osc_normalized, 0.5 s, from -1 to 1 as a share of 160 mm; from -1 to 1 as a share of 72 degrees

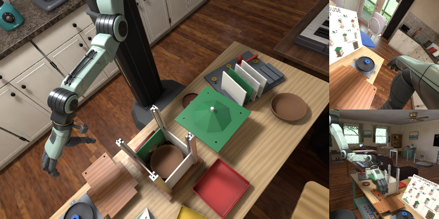R 249 -663 229, 5 -2 -100, -16 -99 1, 115, tips 20 -31 137, 27 143 137, 5 144 138, -16 145 133. Base. Camera 770 -559 915, -43 31 -85, 78 60 -18

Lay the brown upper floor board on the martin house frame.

[0.000, -0.004, -0.087, 0.000, 0.000, 0.000, -1.00, 0.000, 0.000, 0.000, 0.000, 0.000, 0.000, 0.000, 0.000, 0.000, 0.000, 0.000, 0.000, 0.000, 0.000, 0.000]
